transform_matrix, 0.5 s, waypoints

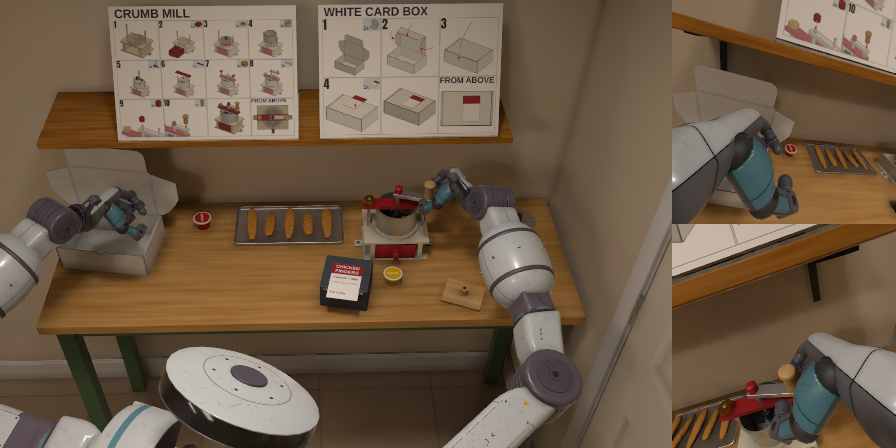R 1028 -89 1030, 1 74 -67, 100 -3 -1, 24, tips 24 27 133, 25 89 136, 9 54 92. L 703 523 1043, 35 -62 -71, -87 -50 0, 22, tips 24 -29 133, 25 -88 135, 9 -54 93. Base. Camera -400 -335 2303, 69 23 -69, 32 -95 1
right matrix: 0.027 1.000 0.015 1.028 0.670 -0.029 0.742 -0.089 0.742 -0.010 -0.671 1.030; gripper: 0.024; thumb: 0.024 0.027 0.133; index: 0.025 0.089 0.136; middle: 0.009 0.054 0.092
left matrix: 0.354 -0.868 0.348 0.703 -0.612 -0.496 -0.616 0.523 0.707 0.005 -0.707 1.043; gripper: 0.022; thumb: 0.024 -0.029 0.133; index: 0.025 -0.088 0.135; middle: 0.009 -0.054 0.093
base: 0.000 0.000 0.000

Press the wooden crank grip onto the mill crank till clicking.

right matrix: 0.027 1.000 0.011 1.004 0.670 -0.026 0.742 -0.095 0.742 -0.012 -0.671 1.030
